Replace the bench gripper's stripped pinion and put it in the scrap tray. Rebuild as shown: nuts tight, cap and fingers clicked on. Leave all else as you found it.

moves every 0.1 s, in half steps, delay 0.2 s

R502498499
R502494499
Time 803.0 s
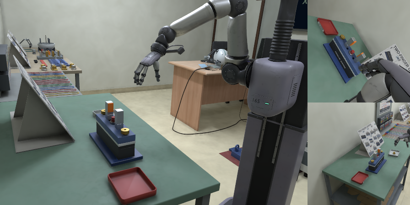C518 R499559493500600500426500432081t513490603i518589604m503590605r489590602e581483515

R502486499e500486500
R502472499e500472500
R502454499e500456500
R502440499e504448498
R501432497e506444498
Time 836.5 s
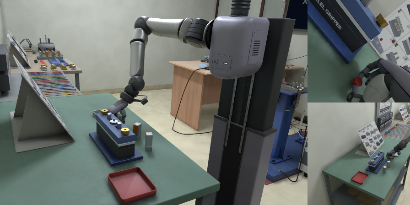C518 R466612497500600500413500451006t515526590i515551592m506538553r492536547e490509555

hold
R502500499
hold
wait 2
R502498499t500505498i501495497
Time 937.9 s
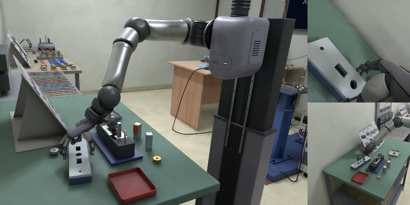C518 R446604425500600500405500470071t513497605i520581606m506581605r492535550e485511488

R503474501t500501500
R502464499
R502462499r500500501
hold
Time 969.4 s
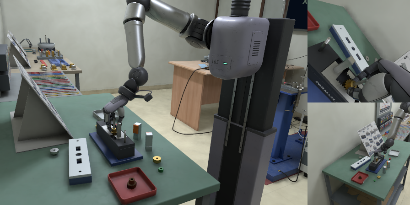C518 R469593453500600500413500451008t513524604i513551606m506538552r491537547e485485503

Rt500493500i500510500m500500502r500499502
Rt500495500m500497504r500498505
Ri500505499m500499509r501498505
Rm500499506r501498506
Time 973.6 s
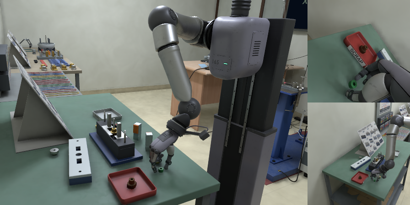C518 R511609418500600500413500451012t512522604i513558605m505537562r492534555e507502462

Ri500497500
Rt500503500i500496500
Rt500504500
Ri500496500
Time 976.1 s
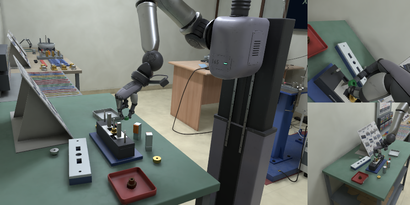C518 R477577446500600500413500451004t513528604i513552605m505538553r492536547e494471501

R475522524
R489518511
R496508502
R500502500
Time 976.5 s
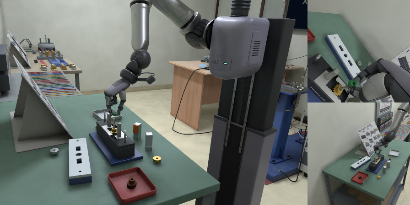C518 R470580453500600500413500451004t513528604i513552605m505538552r492536547e492473506

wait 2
R502500499
R502502499
R502506499
R502508499
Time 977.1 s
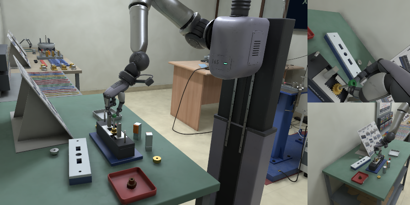C518 R470580453500600500413500451004t513528604i513552605m505538552r492536547e491474506

R502510499
R502512499
R502510499
hold
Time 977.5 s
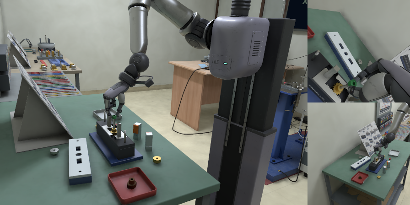C518 R469582453500600500413500451004t513528604i513552605m505538552r492536547e490475506

hold
hold
hold
R502510499
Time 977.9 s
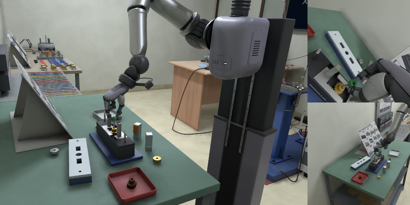C518 R469583453500600500413500451004t513528604i513552605m505538552r492536547e490476505

R502522499
R502534499e480534500
R502538499
R502534499
R502528499
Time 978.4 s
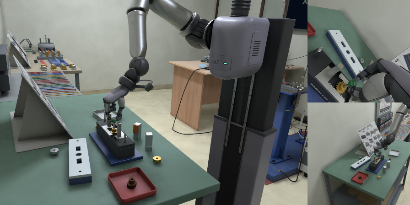C518 R469586453500600500413500451004t513528604i513552605m505538552r492536547e488480505

R504518498
hold
hold
hold
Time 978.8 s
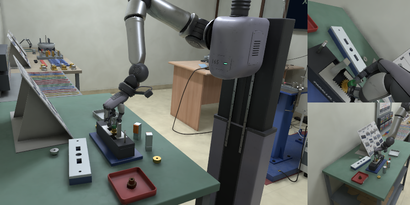C518 R470591453500600500413500451004t513528604i513551605m505538552r492536547e486483504

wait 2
Rt501506498i501494498
R502498499t500499500i500499500
Rt500498500i500501500
Rt500497500i500503500
Rt500497500i500504500
Rt500493500i500507500m500500502r500499502
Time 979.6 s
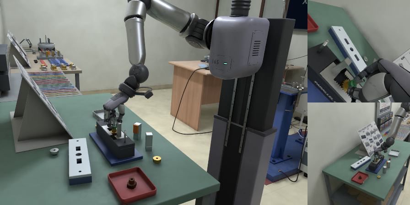C518 R470591453500600500413500451007t513526604i513553605m505538552r492536547e486483504

Rt500493500m500500505r500499504
Rr500499504
R502494499m500500505r500499505
R502482499m500500504r500499504
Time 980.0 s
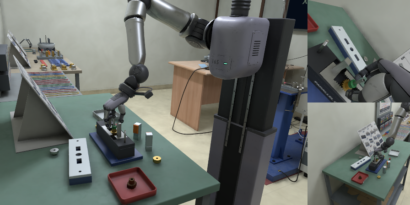C518 R470591453500600500413500451018t513519604i513560605m505538557r492535551e486483504

R502464499m500499504r500499504
R502448499m500499503
R503440501
R503442501
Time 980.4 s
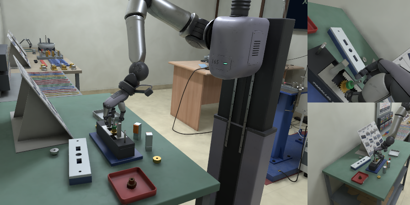C518 R469586453500600500413500451018t513518604i513561605m505537562r492534555e488480505

R502448499
R504464498
hold
R502492499
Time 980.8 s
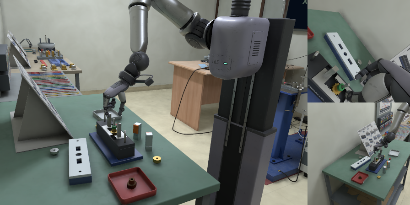C518 R470579453500600500413500451018t513518604i513561605m505537562r492534556e492472507

hold
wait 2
Rt500497501i500504501m500500504
Rt500488502i501513502m499501518
Rt500479501i504520501m499524537
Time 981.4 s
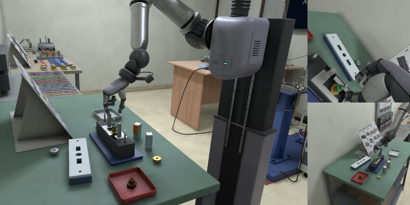C518 R470578453500600500413500451019t512518604i513561605m505536563r492534556e493472507

Rt500476498i505523498m500546537
Rt500482497i506516497m501546523
Rm501533507
Ri502503499m501515500
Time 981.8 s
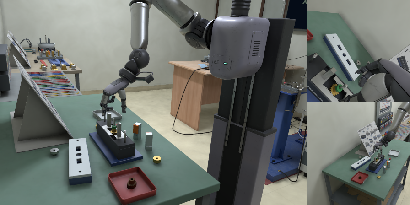C518 R470578453500600500413500451067t512496605i517584606m504566603r492534556e493472507

hold
hold
R488498481500504500500t500504501i500493501m500496500
R470500461500508500500t500505501i500492501m500494500
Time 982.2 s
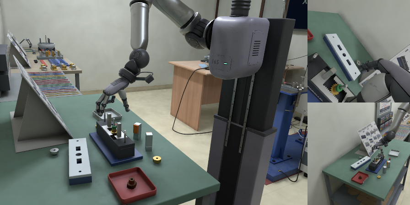C518 R470578453500600500413500451081t512489603i520589604m506589605r492534556e493472507

R448504435500514500500t500507501i500493501e505514435
R434508417500516500500t500506500i500497500m500495500
R426518408500518500500t500505501i500498500m500498500
R424530404500520500500t500502500i500499500m500497500
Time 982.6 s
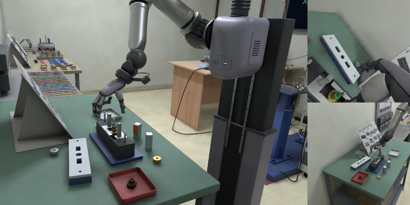C518 R464578448500600500411500455074t512496604i520581605m506584605r492534556e493473498

R430546406498518501500
R437560414498516501500
R449570432498512501500
R464574450498510501500
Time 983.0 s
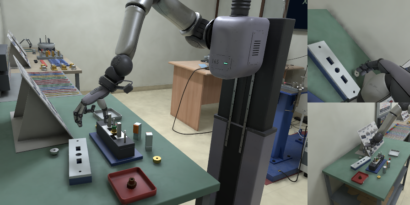C518 R453584433501600501407501464069t513499605i520580605m505580605r492534556e495483483

R479570470
R489560485
R496538495
R499520498
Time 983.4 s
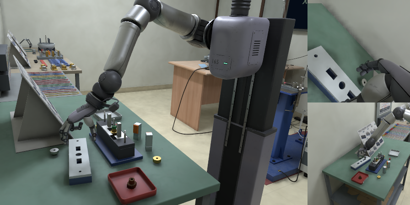C518 R447596425501600500405501469069t513499604i520580605m505580605r492534556e493496477

hold
hold
hold
hold
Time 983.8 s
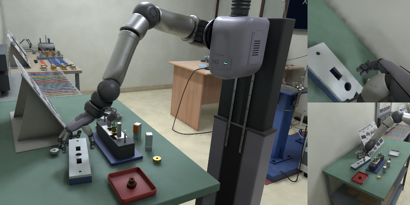C518 R446599425501600500405500469069t513499604i520580605m505580605r492534556e493499476

R503508501
R503520501
R503528501
R503530501
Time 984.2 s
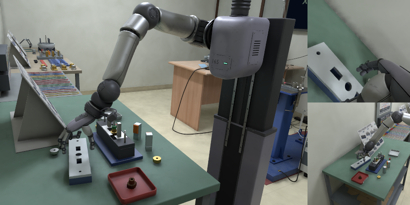C518 R446601425500600500405500469069t513499604i520580605m505580605r492534556e493500476

R503520501
hold
hold
hold
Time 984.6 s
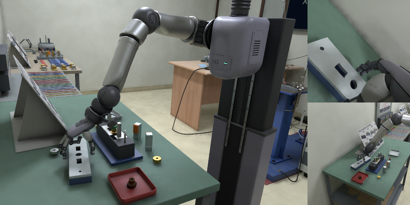C518 R446604425500600500405500469069t513499604i520580605m505580605r492534556e493503475

hold
Rt502512500i498492500m498490500
hold
Ri498492500
Rt501507500i499494500m499494500
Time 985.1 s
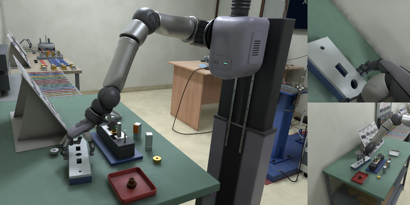C518 R446604425500600500405500469055t514506605i518574605m504574605r492534556e493503475

Rt501511500i499491500m499491500
Ri499489499m499490499
Ri500488499m500490499
Rt501512499i500488499m501489498
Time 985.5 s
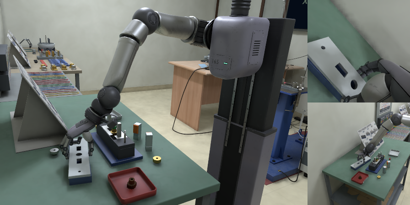C518 R446604425500600500405500469054t515505605i517571605m503571606r492534556e493503475

Ri501489499
hold
hold
hold
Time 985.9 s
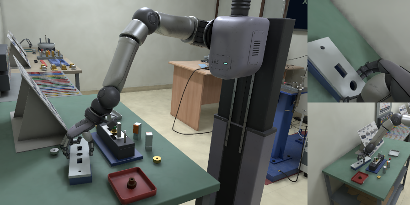C518 R446604425500600500405500469053t515503604i518569605m503568605r492534556e493503475

hold
R504484500
R505464502
R511438511500498500500
R521416524501496502500
R538406543501492502500
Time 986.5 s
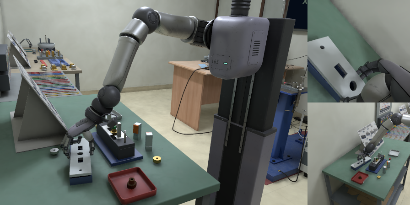C518 R446602425500600500405500469053t516502604i518568605m503568605r492534556e493500476

R554402560500488500500e507388562
R565410577500484500500e504392581
R574420586500482500500e503402594
R577436589500480500500e503420599
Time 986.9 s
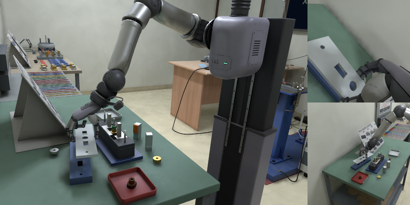C518 R452588431500600500406500465053t516502604i518568605m503568605r492534556e494483484

R577452584499482498500e502438597
R570470577501484497500e498460588
R561486566501486497500e495478574
R544506547e488498549
